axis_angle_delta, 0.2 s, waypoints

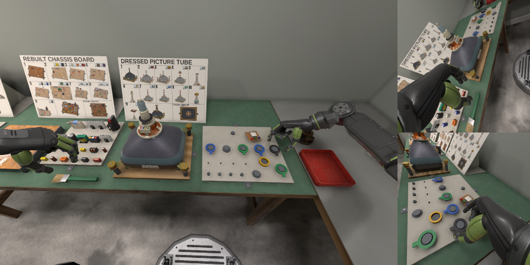R 496 -314 44, -35 35 -87, 70 71 0, 38, tips 16 10 125, 15 83 126, 6 43 74, -10 40 66, -21 39 60. L 305 389 169, 1 1 -100, -70 71 0, 41, tips 15 -19 124, 24 -75 125, 7 -75 125, -10 -40 66, -22 -40 59. Base. Head 2 47. Camera 100 3 525, 68 2 -73, 3 -100 0

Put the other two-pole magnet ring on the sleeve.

right position: 0.0 0.1 0.0; gripper: 3.8; thumb: 0.0 0.0 0.0; index: 0.0 0.0 0.0; middle: 0.0 0.1 -0.1; ring: 0.0 0.0 0.0; little: 0.0 0.0 0.0
left position: 0.0 0.1 0.0; rotation: -0.07 0.20 -0.98 0.9; thumb: 0.0 0.0 0.0; index: 0.0 0.0 0.0; middle: 0.0 0.0 0.0; ring: 0.0 -0.1 -0.1; little: 0.0 0.0 0.0
base: 0.0 0.0 0.0
head: -0.4 0.0
